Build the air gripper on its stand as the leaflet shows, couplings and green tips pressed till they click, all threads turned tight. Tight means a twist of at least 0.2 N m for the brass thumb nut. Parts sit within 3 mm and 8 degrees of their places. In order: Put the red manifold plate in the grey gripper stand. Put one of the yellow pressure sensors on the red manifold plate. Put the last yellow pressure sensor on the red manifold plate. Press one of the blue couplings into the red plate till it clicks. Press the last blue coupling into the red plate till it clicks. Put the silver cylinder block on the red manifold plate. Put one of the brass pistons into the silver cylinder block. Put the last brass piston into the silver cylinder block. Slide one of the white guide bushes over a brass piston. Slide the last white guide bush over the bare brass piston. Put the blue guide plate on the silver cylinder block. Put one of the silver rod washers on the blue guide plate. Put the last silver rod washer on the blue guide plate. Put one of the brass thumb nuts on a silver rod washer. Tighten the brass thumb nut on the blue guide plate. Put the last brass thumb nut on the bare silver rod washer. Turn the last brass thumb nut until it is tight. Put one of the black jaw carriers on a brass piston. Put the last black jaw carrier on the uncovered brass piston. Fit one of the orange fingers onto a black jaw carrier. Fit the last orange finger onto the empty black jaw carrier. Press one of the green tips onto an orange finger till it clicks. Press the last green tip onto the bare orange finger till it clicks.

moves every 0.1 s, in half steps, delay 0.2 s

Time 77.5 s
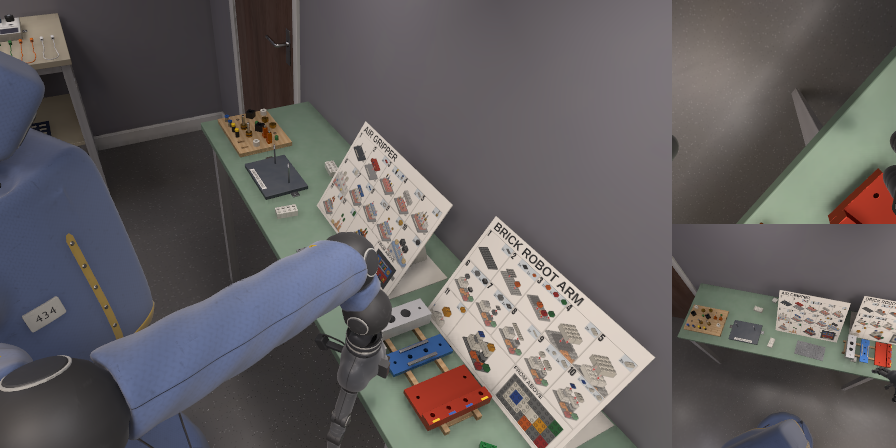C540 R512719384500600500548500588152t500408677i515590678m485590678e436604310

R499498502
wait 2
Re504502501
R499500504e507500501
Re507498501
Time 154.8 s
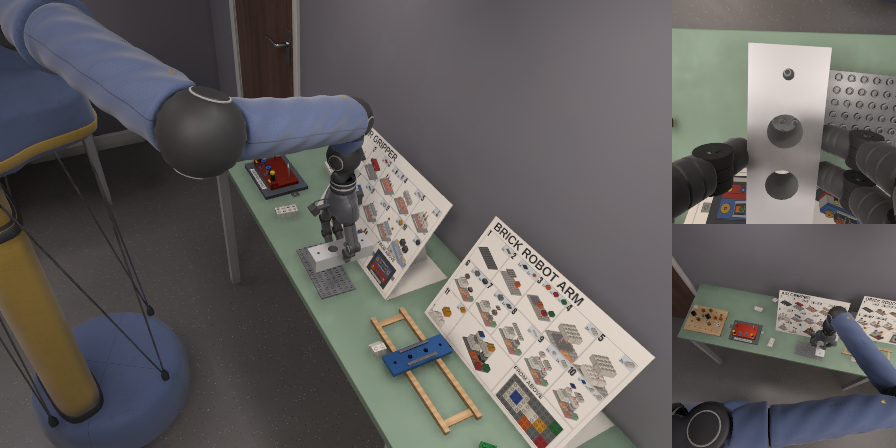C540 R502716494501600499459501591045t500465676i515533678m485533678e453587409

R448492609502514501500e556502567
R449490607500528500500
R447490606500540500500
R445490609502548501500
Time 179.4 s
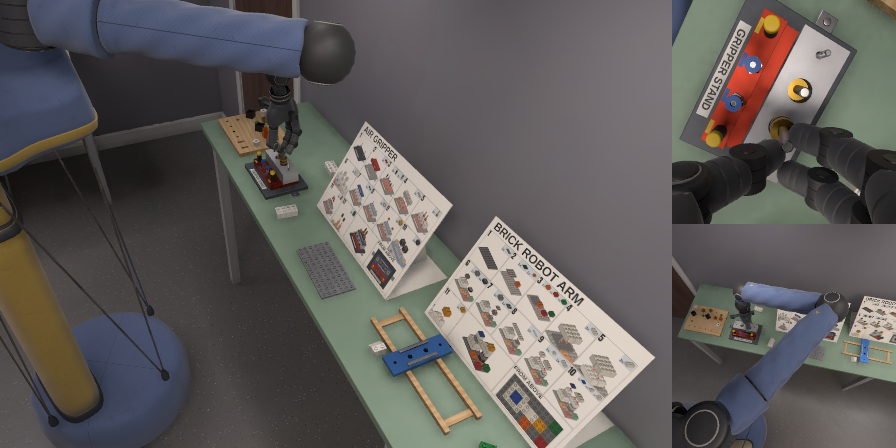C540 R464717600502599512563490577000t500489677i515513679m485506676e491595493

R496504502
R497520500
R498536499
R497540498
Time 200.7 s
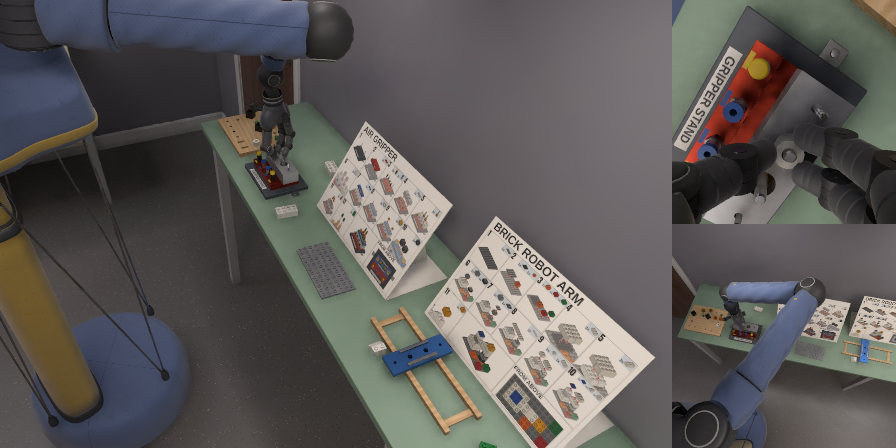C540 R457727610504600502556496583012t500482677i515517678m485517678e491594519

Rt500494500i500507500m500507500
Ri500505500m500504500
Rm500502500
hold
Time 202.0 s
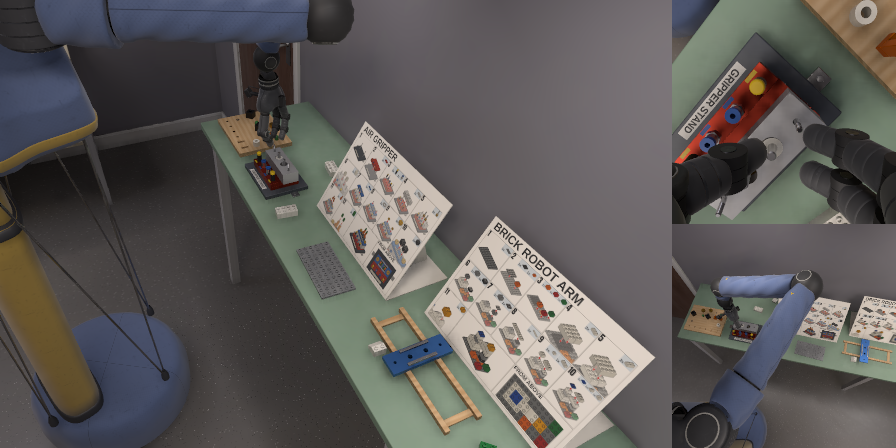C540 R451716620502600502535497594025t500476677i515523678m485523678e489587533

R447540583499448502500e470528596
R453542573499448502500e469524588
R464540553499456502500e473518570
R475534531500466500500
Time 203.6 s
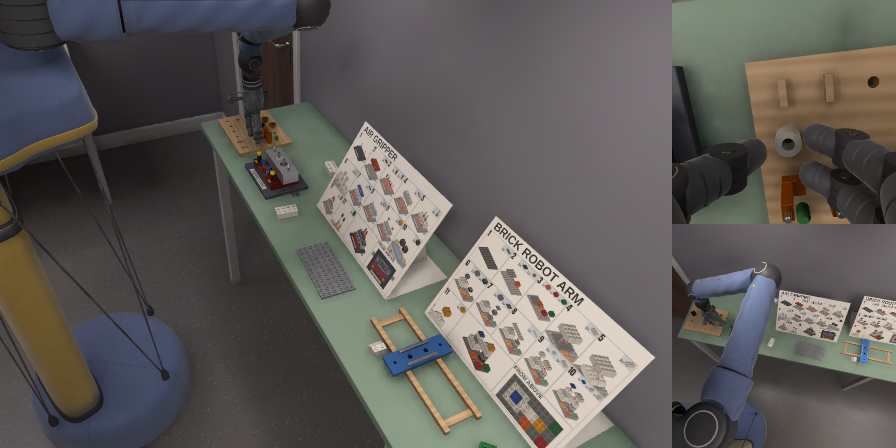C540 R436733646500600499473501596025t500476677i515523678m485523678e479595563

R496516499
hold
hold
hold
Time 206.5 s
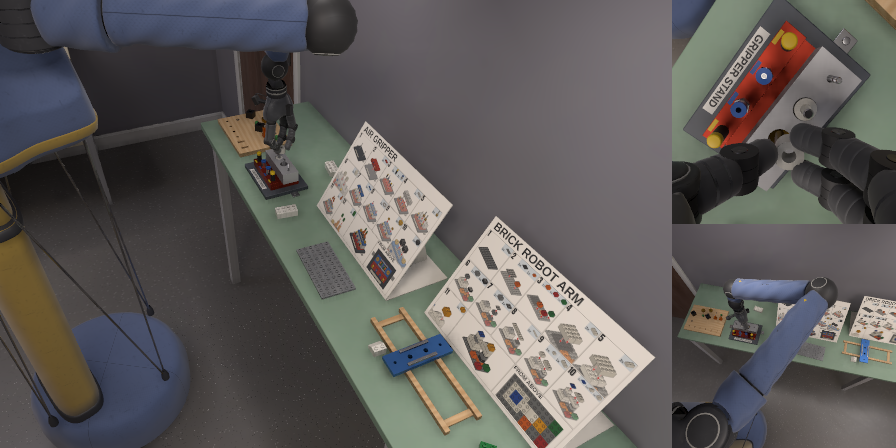C540 R461718601502600503554497584009t500484676i515514678m485517678e492588506

hold
hold
R498502499499500502500
R497506500495502503500
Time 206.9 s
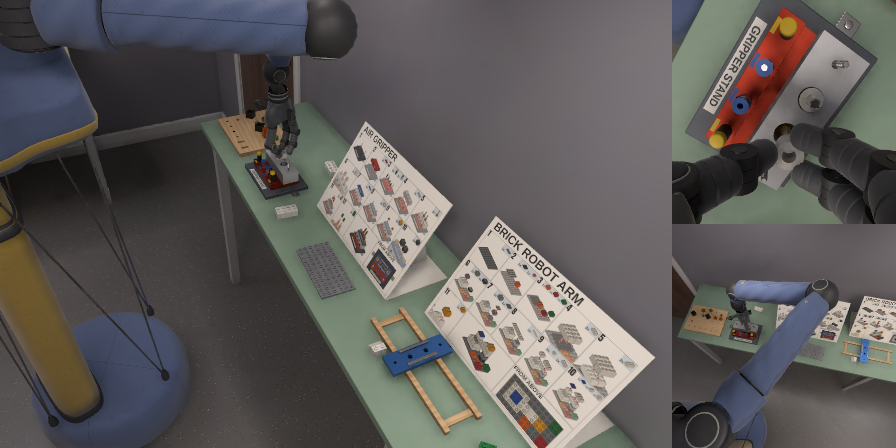C540 R462719601502600502556497583009t500484676i515514678m485517678e492588507

R497506500
R496506502
R497516500
R497524500
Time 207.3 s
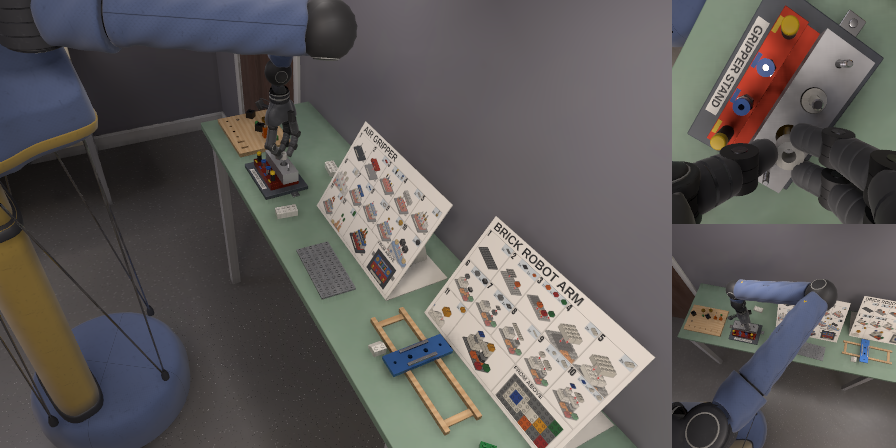C540 R462721600501600500557500582009t500484676i515514678m485517678e492589509

R498524499
R497520500
R496512502
hold
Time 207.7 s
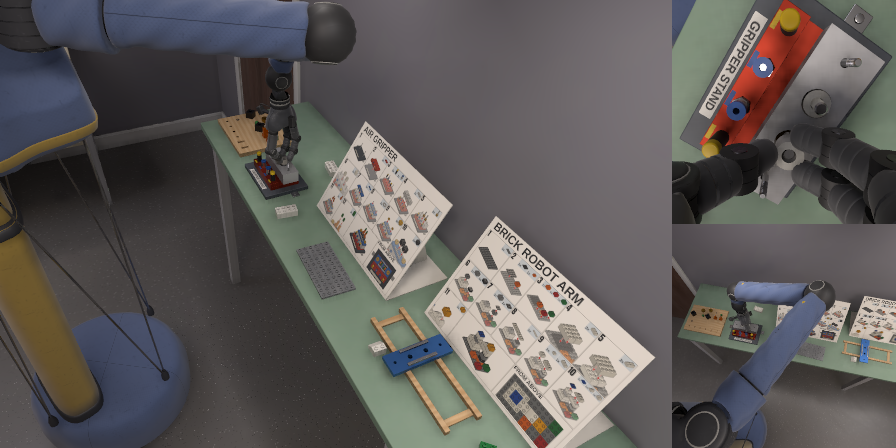C540 R462726600501600500557500582009t500484676i515514678m485517678e492592510

hold
R498494499
R498486499
R497488500
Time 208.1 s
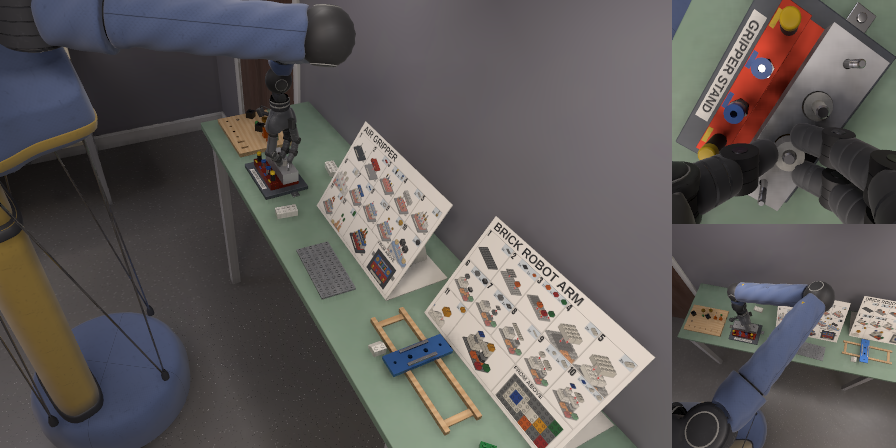C540 R462727601501600500557500582009t500484676i515514678m485517677e492592509

hold
hold
hold
hold
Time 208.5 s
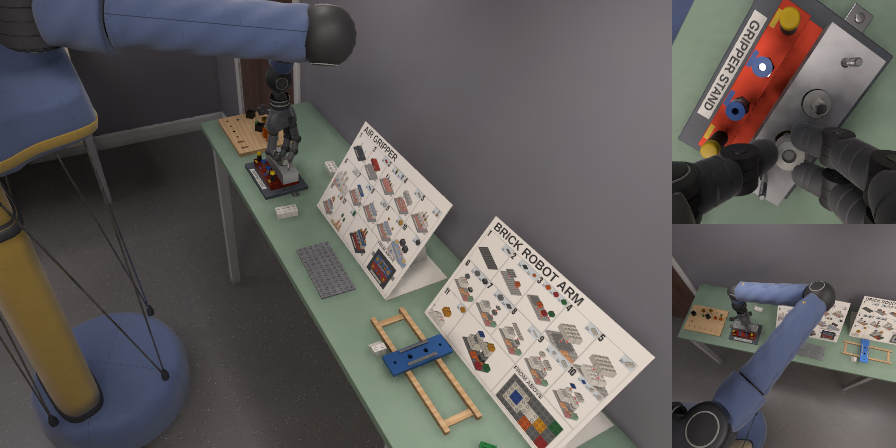C540 R462725600501600500557500582009t500484676i515514678m485517678e492592509

R497496500500498503500
R497496500502498504500
hold
R496500499
R497506500e500502500
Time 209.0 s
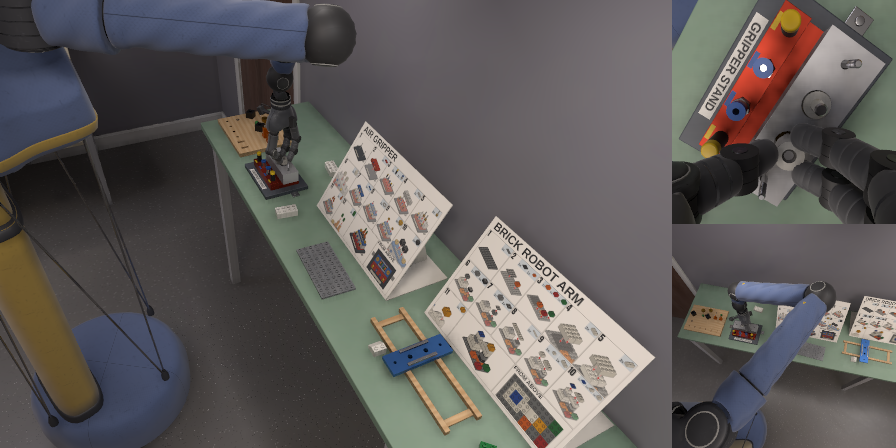C540 R462725601499600501556500583009t500484676i515514678m485517678e492592508

R497510500e499504504
R497506500
hold
hold
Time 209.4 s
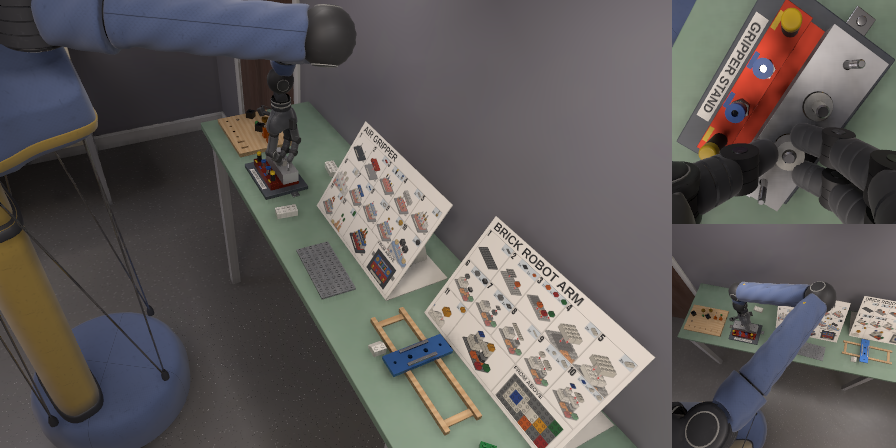C540 R462727600499600501556500583009t500484676i515514678m485517678e492592509

Rt500510496i500493497m500491497
R497494500t500503499i500497499m500497499
Rt500499500i500501500m500501500
R497492500t500498500i500502500m500502500
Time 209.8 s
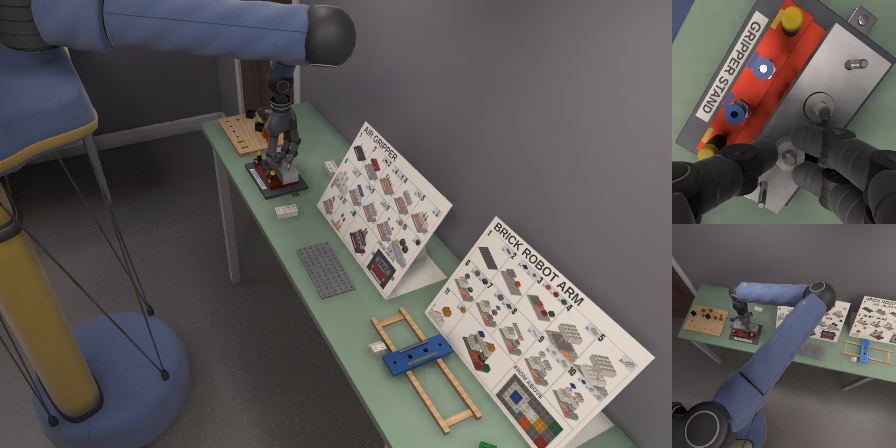C540 R462727600499600501556500583010t500484676i515514678m485517678e492592508

R497476500t500497500i500504500m500503500
R498462496t500496500i500505500m500504500
R506466479500498500500t500487500i500515500m500513500
R518476458500496500500t500480500i500521500m500520500
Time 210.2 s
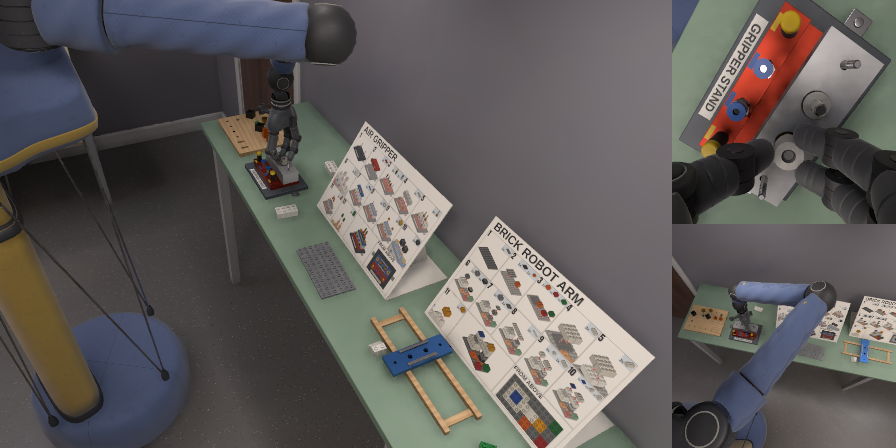C540 R462722600499600501556500583016t500480676i515518678m485520678e492590507

R535482426500490500500t500478500i500523500m500521500e497482414
R548486400500486500500m500514500e491482389
R556490384500482500500e482490377
R561494377498478499500e477488370
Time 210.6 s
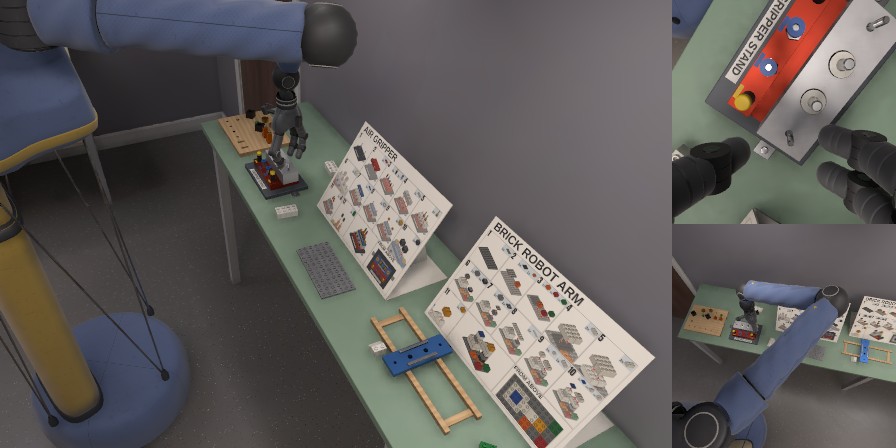C540 R469719585499600501550499586060t500458677i515540678m485541678e491586489

R561496377498478499500e470490373
R560496375497478500500e463496372
R559496376498478499500e457502383
R562498376498478499500e454502387
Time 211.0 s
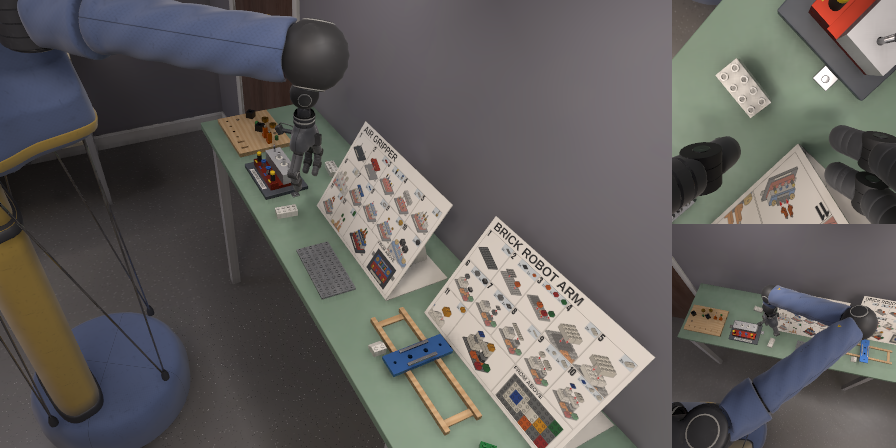C540 R483718558499600501535499594065t500456676i515543678m485543678e484584460

R562498373498478499500e450502392
R560500375498478499500e450502405
R561502377498480499500
R562500376498478499500
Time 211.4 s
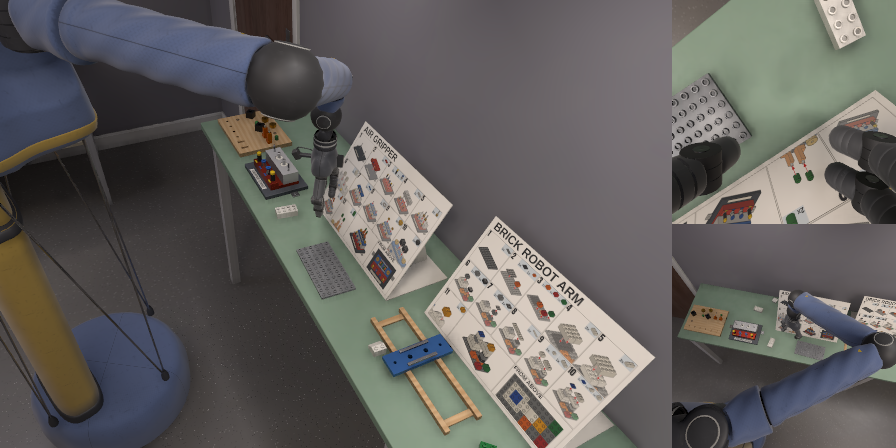C540 R497719530499600501518499598065t500456676i515543678m485543678e473584436

R559502376498478499500
R560502375498478499500
R562504373500478497500
R562504376498478496500
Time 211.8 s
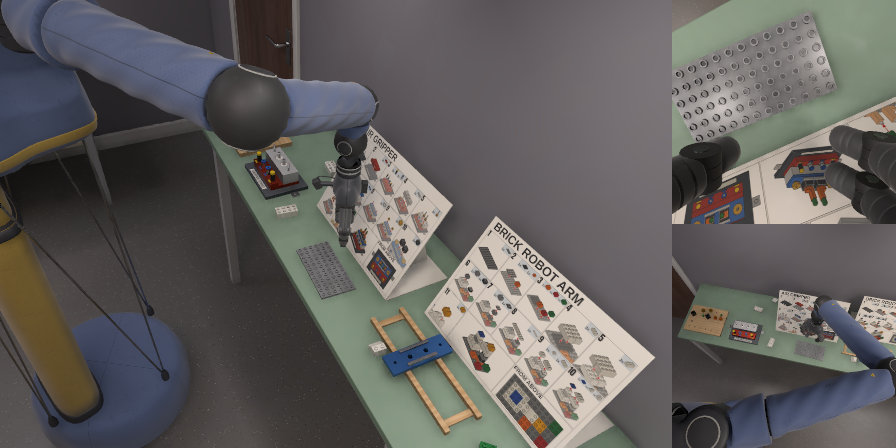C540 R511720502498600501501499600065t500456676i515543678m485543678e461586419

R561506377497478498500
R561506377498478499500
R561506377500478497500
R559508376497478498500
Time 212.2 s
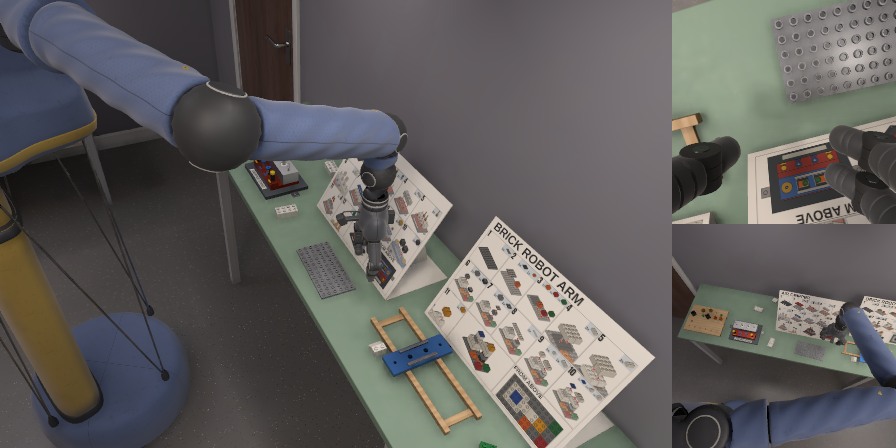C540 R526722474499600501484499599065t500456676i515543678m485543678e453587410

R561510377497478498500
R561514377498480499500
R556518386500482497500
R552520396498484496500
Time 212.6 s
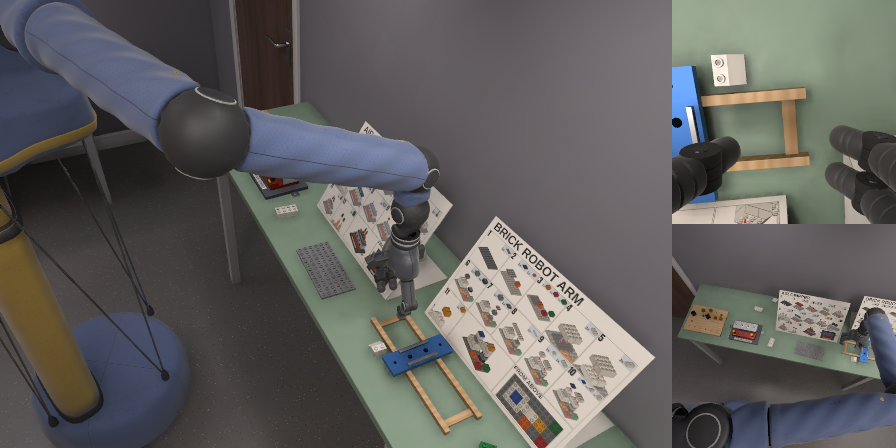C540 R540725447498600501468499595065t500456676i515543678m485543678e452588408

R537522420497488498500
R523522452497492498500
R509512482
R500502497
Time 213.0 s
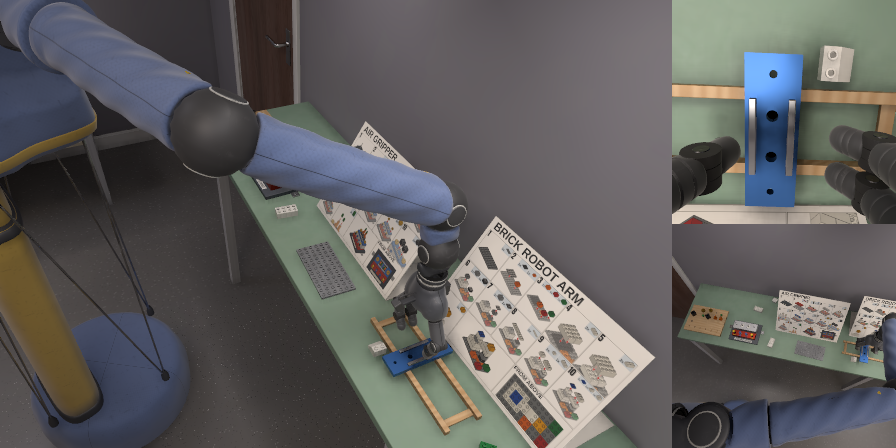C540 R549731429499600500459499591065t500456676i515543678m485543678e455589411

hold
hold
hold
hold
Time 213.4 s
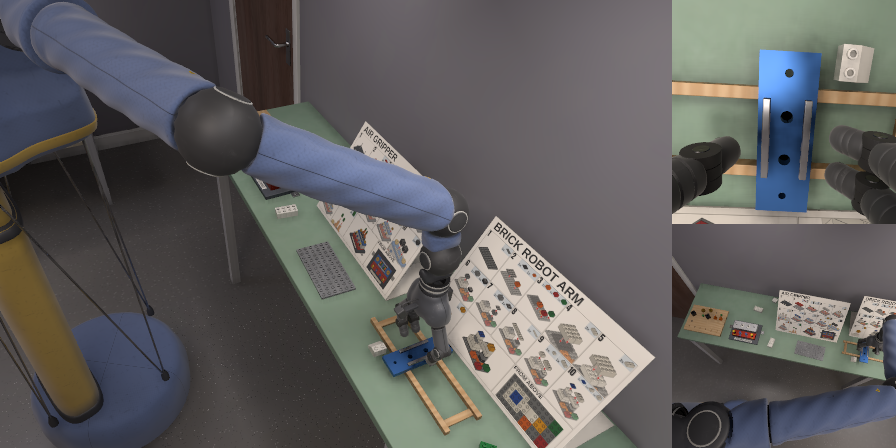C540 R549731428500600499459501591065t500456676i515543678m485543678e455589411

hold
R498496503
hold
hold
hold
